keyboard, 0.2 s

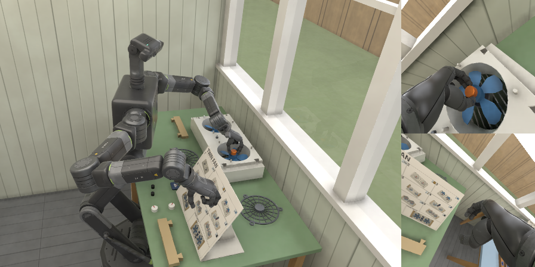R 60 858 887, 0 100 0, 97 0 25, 47, tips 15 16 124, 24 77 126, 6 77 125, -10 40 66, -22 39 59. L 252 1105 1559, 0 100 0, -96 0 -28, 28, tips 15 -26 124, 24 -68 125, 6 -68 126, -10 -40 66, -21 -39 60. Base. Camera 2006, 4 54 84, 100 -6 0

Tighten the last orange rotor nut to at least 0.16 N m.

L> e1 x3 thumb 0 -2 -1 middle 0 0 -1 ring 0 0 -1
